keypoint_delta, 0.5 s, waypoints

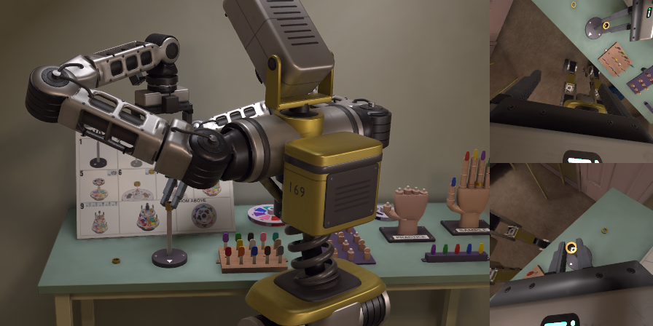R -175 612 1548, -32 71 -63, -89 0 45, 19. L -171 409 1392, 0 100 0, 81 0 59, 110. Base. Camera 774, 1 31 95, 100 -3 0

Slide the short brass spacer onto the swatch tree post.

R500580500494500503505500498 L500500500 B500500500
